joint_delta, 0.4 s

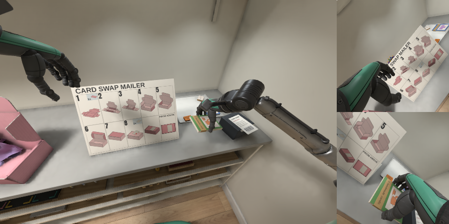R joints 39 57 -27 129 48 -84 37, 472 -203 143, 1 0 -100, 98 18 1, 83, tips 15 -2 124, 20 96 125, 4 96 125, -13 90 122, -28 92 108. L joints 77 63 -30 123 78 -101 37, 441 236 335, 0 1 -100, -98 20 0, 51, tips 15 -14 124, 21 -80 125, 4 -81 125, -13 -81 122, -28 -83 109. Torso joints 231. Base. Head -6 33. Camera 148 -9 490, 75 -9 -66, -10 -99 1

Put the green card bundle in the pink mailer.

R502497497495498501498485t500524501i500484501m501493500r500499499l500500500 L500497497496496501498501t500500500i500500500m500500500r500500500l500500500 B464514492 E501500
